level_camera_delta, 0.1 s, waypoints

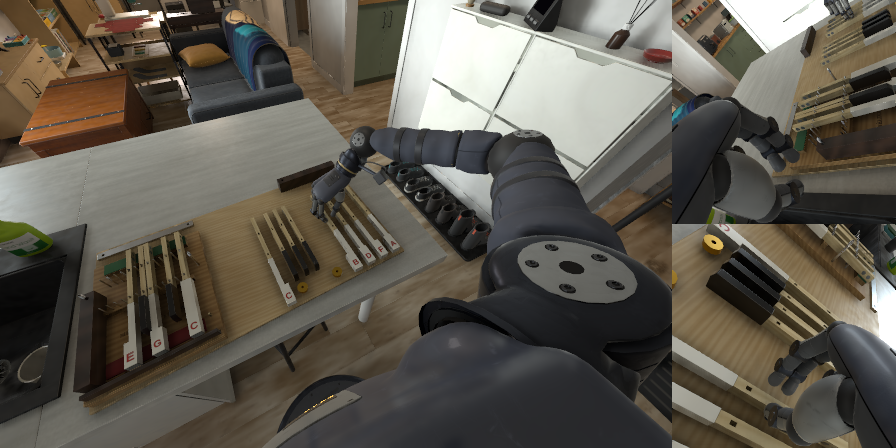R -20 541 455, -3 100 -2, -87 -4 -48, 14, tips 15 32 124, 24 62 126, 6 61 125, -10 40 66, -21 40 59. L -627 368 73, 17 96 24, -55 29 -78, 14, tips 15 -32 124, 23 -61 125, 6 -61 125, -10 -40 66, -21 -39 59. Base. Camera 1500, 0 79 62, 100 0 0

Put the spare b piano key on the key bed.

R500508500500500500501t500500500i500499500m500499500r500500500l500500499 L500500500499501500499t500499500i501500500m500501500r500500500l501500500 B500500499
